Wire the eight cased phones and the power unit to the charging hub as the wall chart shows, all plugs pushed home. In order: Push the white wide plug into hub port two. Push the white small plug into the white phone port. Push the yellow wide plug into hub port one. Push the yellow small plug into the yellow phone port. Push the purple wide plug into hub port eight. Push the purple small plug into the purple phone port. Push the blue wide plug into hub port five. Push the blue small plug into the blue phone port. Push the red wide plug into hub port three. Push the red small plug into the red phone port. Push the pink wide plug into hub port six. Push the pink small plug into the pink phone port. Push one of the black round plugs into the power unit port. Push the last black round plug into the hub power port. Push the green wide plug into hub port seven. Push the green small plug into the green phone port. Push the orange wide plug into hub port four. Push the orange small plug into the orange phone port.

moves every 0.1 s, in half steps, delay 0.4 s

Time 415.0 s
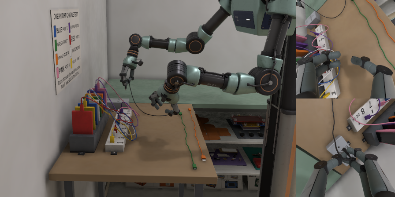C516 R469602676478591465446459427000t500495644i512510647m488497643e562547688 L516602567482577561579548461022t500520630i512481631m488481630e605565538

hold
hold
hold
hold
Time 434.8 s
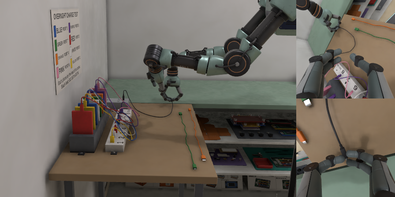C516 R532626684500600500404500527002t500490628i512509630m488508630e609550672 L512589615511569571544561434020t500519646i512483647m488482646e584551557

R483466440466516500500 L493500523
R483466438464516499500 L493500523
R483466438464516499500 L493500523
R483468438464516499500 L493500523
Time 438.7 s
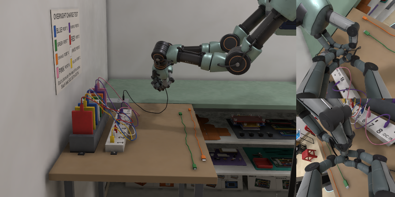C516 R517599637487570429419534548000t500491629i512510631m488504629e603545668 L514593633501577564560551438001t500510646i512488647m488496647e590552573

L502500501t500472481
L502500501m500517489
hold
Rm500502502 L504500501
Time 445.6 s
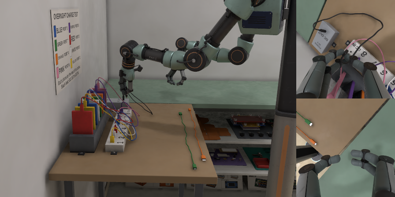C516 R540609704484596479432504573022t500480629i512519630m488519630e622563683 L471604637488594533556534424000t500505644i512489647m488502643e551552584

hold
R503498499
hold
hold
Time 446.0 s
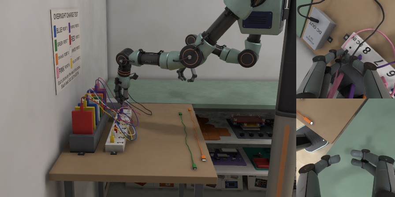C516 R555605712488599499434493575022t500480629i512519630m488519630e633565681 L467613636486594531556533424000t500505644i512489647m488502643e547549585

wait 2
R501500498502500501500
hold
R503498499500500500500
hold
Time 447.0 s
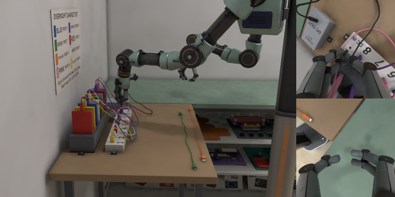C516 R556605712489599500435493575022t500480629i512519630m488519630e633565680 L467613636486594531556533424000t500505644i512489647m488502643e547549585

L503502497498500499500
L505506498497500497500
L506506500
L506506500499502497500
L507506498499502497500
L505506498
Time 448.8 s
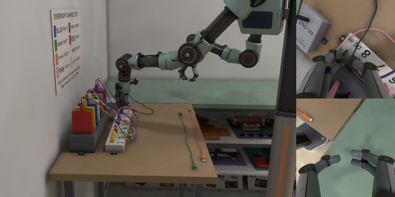C516 R556605712489599500435493575022t500480629i512519630m488519630e633565680 L468619636489595529557530423000t500504643i512488647m488502644e545547586

L507518494t500477485
L506518496
L505518493
L505518493
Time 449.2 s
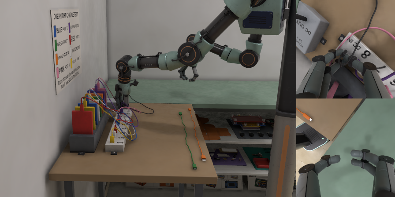C516 R556605712489599500435493575022t500480629i512519630m488519630e633565680 L468621635489595529556530423000t500501642i512487647m488503643e545547586

hold
hold
hold
L504508495498500499500
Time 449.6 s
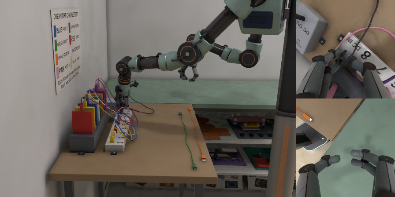C516 R556605712489599500435493575022t500480629i512519630m488519630e633565680 L468622635489595530556531423000t500501641i512486647m488503643e545547586

L505498498500500500500
L503498497
Lt500479486m500515491
Lt500487491i500521490m500507495
R503498499 Lt500504500i500507496m500492501
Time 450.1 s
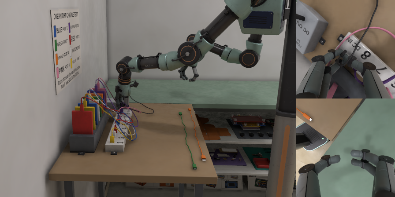C516 R556605712489599500435493575022t500480629i512519630m488519630e633565680 L468622635488595530556531423000t500500641i512486647m488503643e545547586

Lt500517504i500497499m500481504
Lt500517504i500496499m500481504
Lt500516504i500496500
Lt500510502i500497500
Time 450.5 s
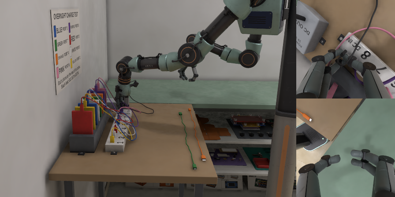C516 R556605712489599500435493575022t500480629i512519630m488519630e633565680 L468622635489595530556531423000t500501642i512486647m488503643e545548585

Lt500509502i500499500m500497500
Lt500508502
L503500497t500508502i500501500
hold
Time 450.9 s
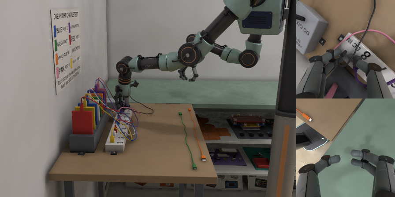C516 R556605712489599500435493575022t500480629i512519630m488519630e633565680 L468622635489595530556531423014t500515644i512482646m488485646e545547585

Lt500507502
L503502497
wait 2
L505504493
L507500488498500499500
L508482484
L508458484
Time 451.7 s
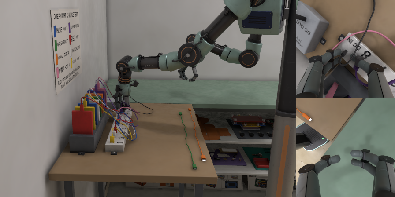C516 R556605712489599500435493575022t500480629i512519630m488519630e633565680 L468621635488595530556531423020t500519645i512482646m488482647e545547586

L515440489502500501500t500499500
L525436497504502501500t500495499i500503499
L543436510504504500500
L560438523505504498500t500496499i500501500
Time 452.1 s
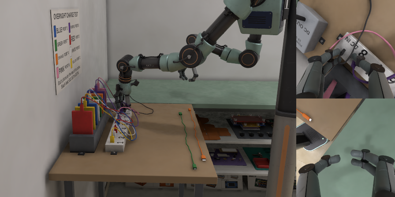C516 R556605712489599500435493575022t500480629i512519630m488519630e633565680 L469619634489595529557530423026t500524647i512480647m488482647e547549584

L572448524507506498500
L580458516510510497500
L584476500515516495500
L587492487521522495500
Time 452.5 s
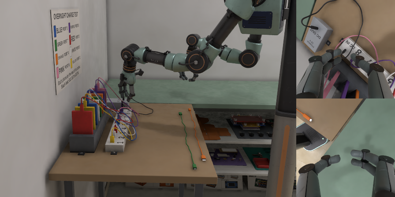C516 R556605712489599500435493575022t500480629i512519630m488519630e633565680 L476606634489594531555532423021t500521646i512482646m488482647e553554582

L591502475524526494500
L590506473524526492500
L587508474524524492500
L578506477524522494500
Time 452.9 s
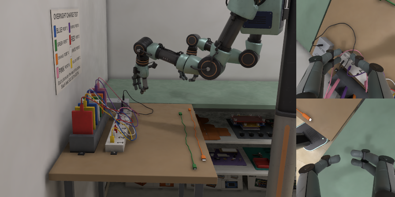C516 R556605712489599500435493575022t500480629i512519630m488519630e633565680 L493598636494591540549538421020t500519646i512482647m488482647e566560581

L560504483517518496500
L539502487510512495500
L519502495505506498500
L507500498
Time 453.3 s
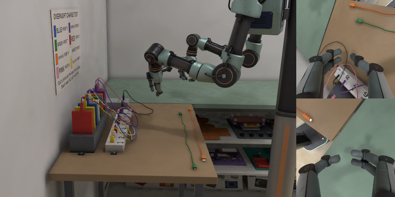C516 R556605712489599500435493575022t500480629i512519630m488519630e633565680 L512599631506583556536550421020t500519646i512482647m488482647e578565567

hold
hold
hold
B493504505
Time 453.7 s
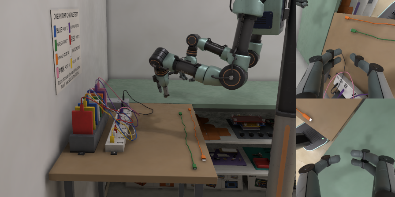C516 R556605712489599500435493575022t500480629i512519630m488519630e633565680 L519600629512579561531555422020t500519646i512482647m488482647e583565559

B482512514
L504498495502500501500 B469519523
B459525531
L508494484 B453529536
B450531538
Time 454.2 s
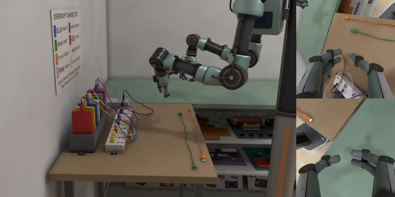C516 R556605711489599499434493575022t500480629i512519630m488519630e633565680 L520600628512579560532555422020t500519646i512482647m488482647e584565558

B452529536
B458525532
B467520526
B478513517
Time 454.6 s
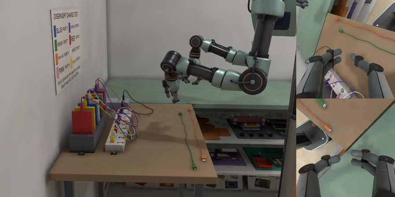C516 R559604688489599499428493569022t500480629i512519630m488519630e639565663 L530600602507578562538555426020t500519646i512482647m488482647e600565538

B490506508
hold
hold
hold
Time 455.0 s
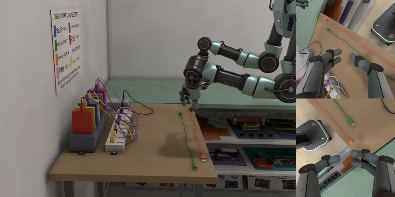C516 R565604662489599498422493562022t500480629i512519630m488519630e645565646 L544600573501578563545556430020t500519646i512482647m488482647e619565518

hold
hold
hold
hold
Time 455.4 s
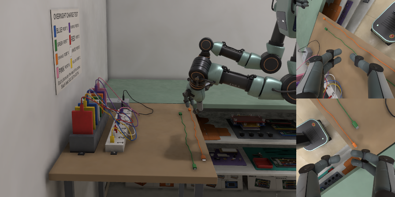C516 R565605659489599498421493561022t500480629i512519630m488519630e647565644 L546600570500578562546555431020t500519646i512482647m488482647e622565515

L499500502
hold
R500500500 L500498500
R491504495501494498500 L490492503503502499500
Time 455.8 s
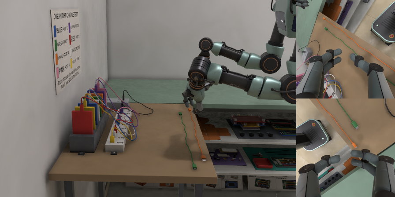C516 R565604659489599498421493561022t500480629i512519630m488519630e647565644 L546600570500578562546555431020t500519646i512482647m488482647e622565515

R478512489501488496500 L474486507
R460522487502482494500 L452480513505504498500
R446530483502476494500 L434476520508506497500
R441532481503472493500 L427474521508506495500
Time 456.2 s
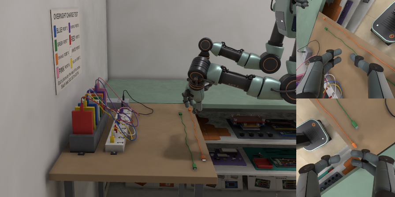C516 R565605659489599498421493561022t500480629i512519630m488519630e647565644 L545600570500578562546555431020t500519646i512482647m488482647e622565515

R443532482505472493500 L427472523508506495500
R449538482504476495500 L431470523508506497500
R459542484501482496500 L436470522508504497500
R470536488501488498500 L448476518508504497500
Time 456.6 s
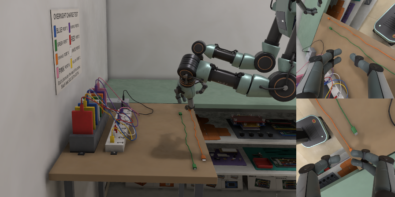C516 R557610657494600498413496549022t500480629i512519630m488519630e637563640 L536596574503576565545557431020t500519646i512482647m488482647e610563518

R479530492503492499500 L458480514
R491516496502496501500 L478488507503502499500
hold
hold
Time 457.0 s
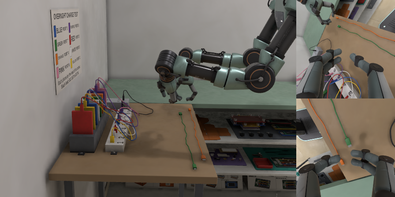C516 R545618653499600499406500533022t500480629i512519630m488519630e624559638 L520591579509571570545559433020t500519646i512482647m488482647e593557522

R504498500
hold
hold
hold
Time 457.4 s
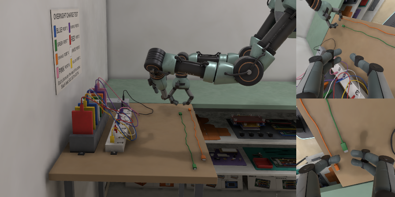C516 R542623652500600500404500529022t500480629i512519630m488519630e620557638 L514588581512569571544560434020t500519646i512482647m488482647e586553524

hold
hold
R502510501
R502524501500502500500
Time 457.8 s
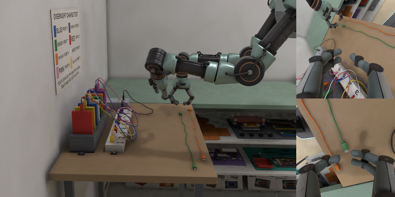C516 R542623652500600500404500529022t500480629i512519630m488519630e620557638 L514588581512569571544561434020t500519646i512482647m488482647e586553524

R504534501500504500500
R504540501500506500500
R502534501
R502526501
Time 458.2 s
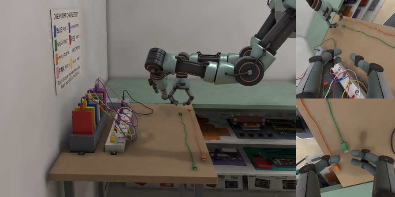C516 R542624652500600500404500529022t500480629i512519630m488519630e620557638 L514588581512569571544561434020t500519646i512482647m488482647e586553524

R502516501
R503510499
hold
hold
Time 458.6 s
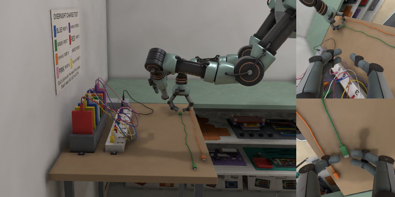C516 R542632652500600500405500533022t500480629i512519630m488519630e619556639 L514588581512569571544560434020t500519646i512482647m488482647e586553524

hold
hold
hold
R502500501
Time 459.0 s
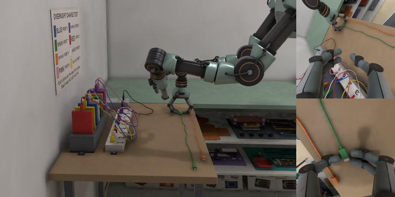C516 R542635652500600500405500533022t500480629i512519630m488519630e618556639 L514588581512569571544561434020t500519646i512482647m488482647e586553524

R502502501
hold
Rt500504500i500496500m500495500
R504502500
Ri500496500
Rt500503501i500496501m500496501
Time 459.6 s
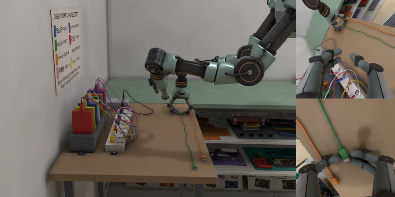C516 R542635652500600500405500532022t500480629i512519630m488519630e618556639 L514588581512569571544561434020t500519646i512482647m488482647e586553524

R502500501i500496501m500496501
Rt500500501i500496500m500500501
Rt500499500i500499500m500499500
R504502500t500503498i500498499m500497499
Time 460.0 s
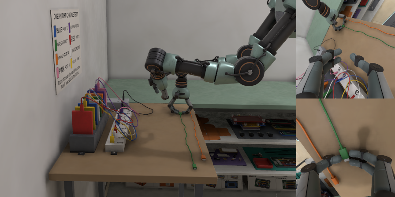C516 R542635652500600500405500533015t500483629i512515630m488515630e618556639 L514588580512569571544561434020t500519646i512482647m488482647e586553524

Rt500507496i500496497m500495497
R504500500t500509495i500494496m500493496
Ri500494497m500494497
Rt500508496i500493497m500494498
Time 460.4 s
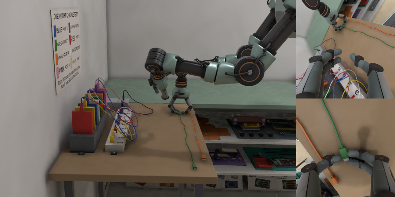C516 R541635652500600500405500533012t500484630i512512631m488513631e618556639 L514588580512569571544561434020t500519646i512482647m488482647e586553524

hold
hold
R503496499t500509495i500492496 L500500504
R503488499 L498500512
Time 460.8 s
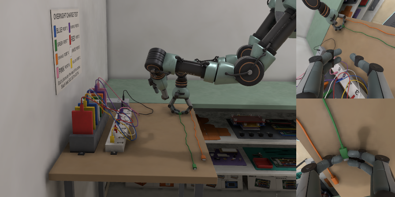C516 R542635652500600500405500533010t500485629i512513630m488511629e618556639 L514588581512569571544561434020t500519646i512482647m488482647e586553524

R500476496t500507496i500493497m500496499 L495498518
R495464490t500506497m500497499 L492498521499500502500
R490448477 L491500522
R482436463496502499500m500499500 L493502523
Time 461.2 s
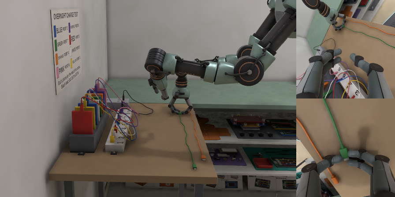C516 R542635652500600500405500533009t500485629i512513630m488511630e618556639 L514589581512569571544560434020t500519646i512482647m488482647e586553524

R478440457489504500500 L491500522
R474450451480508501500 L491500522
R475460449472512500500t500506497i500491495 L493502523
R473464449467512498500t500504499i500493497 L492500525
